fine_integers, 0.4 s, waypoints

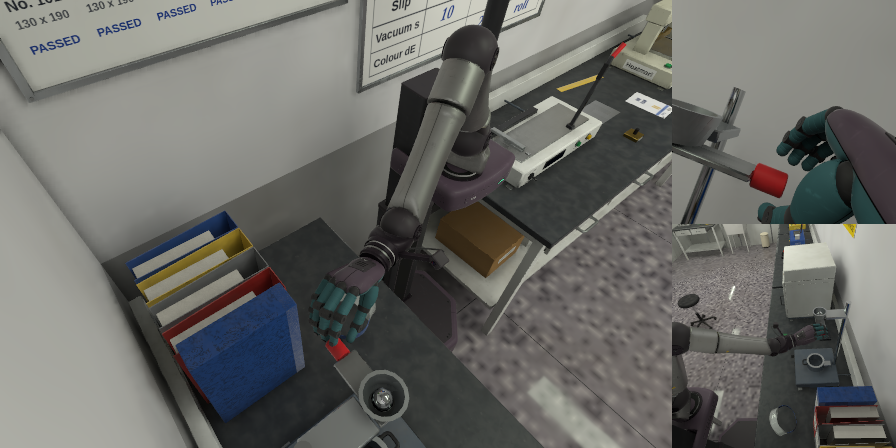R 332 -633 1365, 40 -70 -59, 0 -65 76, 47, tips 15 16 125, 21 79 125, 4 77 125, -12 78 122, -27 80 109. Camera 565 -825 1999, -52 39 -76, 60 80 0
33230,-63345,136468,22334,2166,4675,4713,1505,1588,12462,2094,7885,12532,409,7717,12547,-1241,7828,12179,-2735,7959,10899

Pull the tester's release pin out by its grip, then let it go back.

33994,-64563,135570,22310,2177,4697,3637,1509,2089,12353,2094,7530,12532,409,7532,12497,-1243,7798,12177,-2739,7885,10906
